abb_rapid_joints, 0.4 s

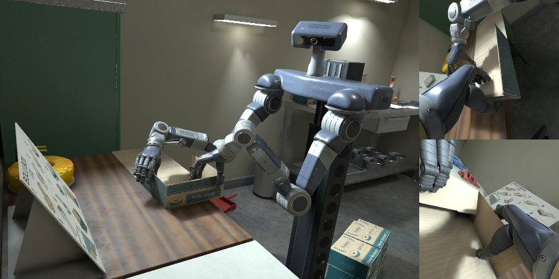R joints -2 48 10 57 53 -74 -67, 666 -57 862, 26 43 -87, 44 75 50, 96, tips 16 -6 123, 21 106 124, 4 106 125, -12 107 122, -28 104 102. L joints -2 36 -12 101 31 -102 -37, 490 44 878, 13 5 -99, -44 90 -1, 66, tips 16 -8 125, 21 -87 126, 4 -91 125, -12 -93 122, -27 -89 109. Torso joints 492. Base. Camera 993 968 1358, -45 -84 -29, -89 45 8
T_ROB_R: MoveAbsJ [-1.5,47.7,9.6,56.6,53.4,-74.1,-67.3], vmax, fine, tool0;
T_ROB_R: g_MoveTo 96.0;
T_ROB_R: Set_thumb [16.4,-6.4,122.7];
T_ROB_R: Set_index [21.0,105.6,124.2];
T_ROB_R: Set_middle [3.9,106.0,125.3];
T_ROB_R: Set_ring [-12.4,107.1,121.9];
T_ROB_R: Set_little [-27.7,104.3,102.2];
T_ROB_L: MoveAbsJ [-1.7,35.9,-12.4,100.8,31.2,-101.5,-36.5], vmax, fine, tool0;
T_ROB_L: g_MoveTo 65.8;
T_ROB_L: Set_thumb [15.7,-8.3,125.3];
T_ROB_L: Set_index [20.7,-87.3,125.7];
T_ROB_L: Set_middle [4.3,-91.0,125.3];
T_ROB_L: Set_ring [-12.2,-92.8,122.1];
T_ROB_L: Set_little [-27.5,-88.5,109.2];
Set_torso [491.6];
Set_base [0.0,0.0,0.0];

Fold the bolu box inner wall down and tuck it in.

T_ROB_R: MoveAbsJ [-1.7,47.3,9.7,56.4,53.6,-73.9,-67.8], vmax, fine, tool0;
T_ROB_R: Set_thumb [16.9,-7.8,122.3];
T_ROB_R: Set_index [21.2,104.8,124.8];
T_ROB_R: Set_middle [3.9,106.2,125.3];
T_ROB_R: Set_ring [-12.3,106.3,122.0];
T_ROB_R: Set_little [-27.6,104.3,102.3];
T_ROB_L: MoveAbsJ [-1.1,36.4,-15.3,99.3,29.4,-101.9,-42.4], vmax, fine, tool0;
T_ROB_L: g_MoveTo 60.4;
T_ROB_L: Set_thumb [15.7,-10.3,125.3];
T_ROB_L: Set_index [20.7,-84.3,125.7];
T_ROB_L: Set_middle [4.3,-87.8,125.3];
T_ROB_L: Set_ring [-12.3,-93.3,121.7];
T_ROB_L: Set_little [-27.6,-88.3,109.3];
